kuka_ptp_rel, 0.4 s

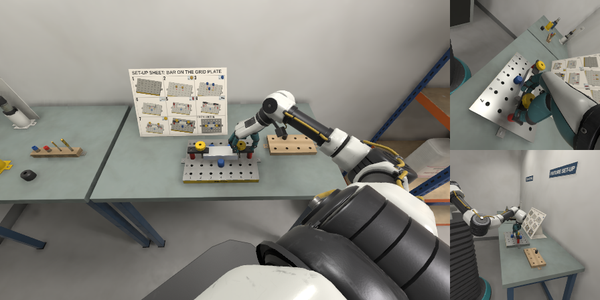R joints 1 60 105 87 -72 -47, 398 -387 109, 0 0 -100, 54 84 0, 46, tips 15 17 124, 24 77 125, 6 78 125, -10 40 66, -21 39 59. Torso joints 441. Base. Head -35 50. Camera 49 -50 679, 52 -37 -77, -58 -81 0

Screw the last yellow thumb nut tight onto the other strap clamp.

PTP_REL {A1 4.73, A2 -4.32, A3 -3.20, A4 -3.21, A5 -4.53, A6 -1.05}
GRIP(44.5)
